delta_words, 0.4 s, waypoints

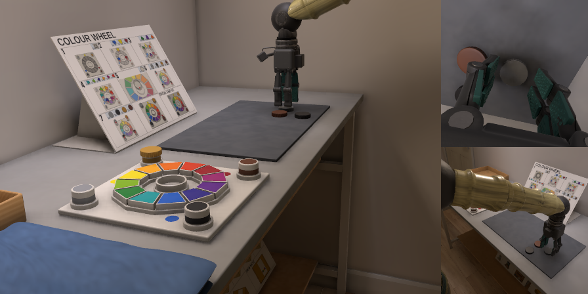R 186 298 1415, 1 100 0, 41 0 91, 56. Camera 343, -1 30 95, 100 3 0

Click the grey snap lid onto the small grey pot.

R left 1 down 16 tipleft 1
